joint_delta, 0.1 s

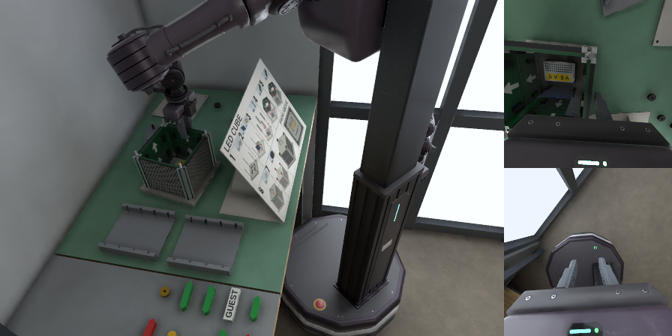R joints -2 15 -128 26 11 -15 -146, -40 -259 591, 0 0 -100, -100 0 0, 40. L joints 37 70 -67 100 -65 -20 142, 374 362 951, 0 0 -100, 50 -86 0, 24. Torso joints 940. Base. Camera -521 695 1724, 59 -37 -72, -59 -80 -8

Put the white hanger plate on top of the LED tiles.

R500500500499500500500500 L501502501503497501502500 B500500500
